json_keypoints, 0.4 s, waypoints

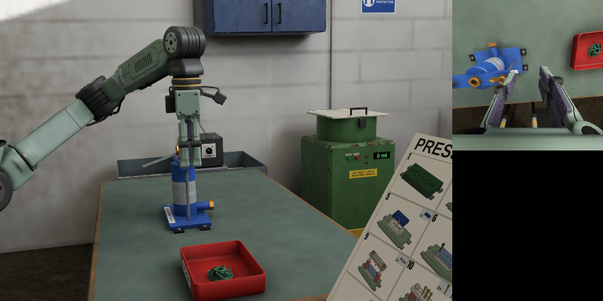R 699 -125 177, 0 0 -100, -8 -100 0, 44. Base. Camera 582 -1113 370, 19 96 -18, 98 -20 -3
{"arm": {"points": [698.7, -124.7, 296.9, 701.4, -92.9, 176.9, 696.3, -156.7, 176.9]}, "base": [0.0, 0.0, 0.000]}

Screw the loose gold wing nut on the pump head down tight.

{"arm": {"points": [674.5, -102.1, 297.5, 670.9, -70.5, 177.5, 679.5, -133.7, 177.5]}, "base": [-0.4, 0.3, 0.000]}
